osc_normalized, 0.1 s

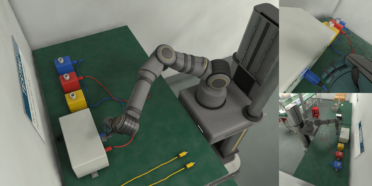R 577 -2 46, 24 0 -97, 1 -100 1, 24, tips 12 21 104, 18 58 105, 3 58 105. Base. Camera 652 538 940, -25 -59 -77, -92 40 -1

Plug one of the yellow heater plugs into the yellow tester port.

[-0.027, 0.000, 0.073, 0.000, 0.000, 0.014, 0.40, 0.000, 0.000, 0.000, 0.000, 0.000, 0.000, 0.000, 0.000, 0.000, -0.002, 0.000, 0.000]
